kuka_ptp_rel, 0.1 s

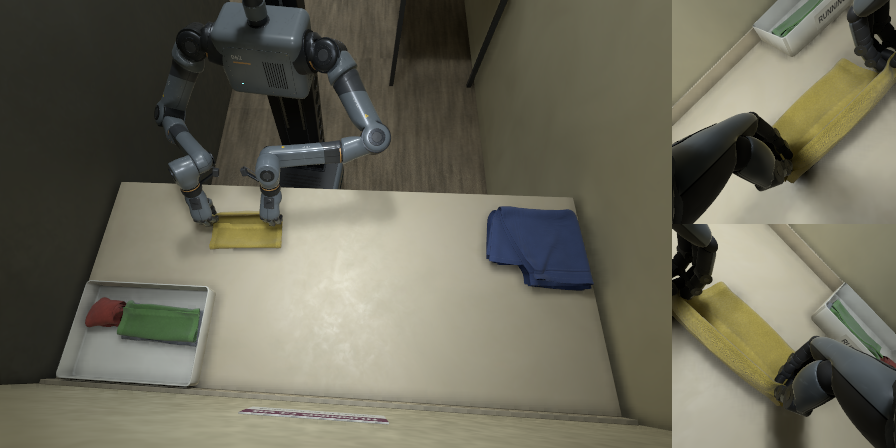R joints 26 35 -33 112 35 -89 31, 542 -131 68, -24 -6 -97, 93 29 -24, 0, tips 18 41 121, 24 58 124, 6 57 124, -13 52 121. L joints 45 49 -62 121 40 -86 78, 503 76 66, -25 -2 -97, -97 -4 25, 0, tips 17 -44 121, 25 -60 124, 6 -58 124, -13 -54 121. Torso joints 641. Base. Camera 964 430 1196, -37 -10 -92, -18 98 -4

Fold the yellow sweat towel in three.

R: PTP_REL {A1 1.75, A2 -0.65, A3 -0.17, A4 -2.26, A5 1.17, A6 -0.99, A7 -0.42}
R: GRIP(0.0)
L: PTP_REL {A1 0.90, A2 -0.85, A3 0.30, A4 -2.08, A5 1.68, A6 -0.31, A7 -1.19}
